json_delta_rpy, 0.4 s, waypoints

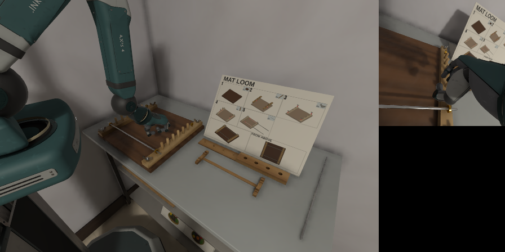R 400 136 89, -4 25 -97, 100 -3 -5, 10, tips 18 29 107, 18 65 108, 7 44 74. Base. Camera 227 -439 526, 41 71 -57, 85 -52 -4

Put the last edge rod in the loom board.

{"arm": {"position": {"x": 95.2, "y": -122.5, "z": 5.4}, "rotation": {"roll": 5.9, "pitch": -17.1, "yaw": -20.4}, "thumb": {"thumb_x": 0.1, "thumb_y": -0.2, "thumb_z": 0.0}, "middle": {"middle_x": 0.0, "middle_y": 0.1, "middle_z": -0.5}}}
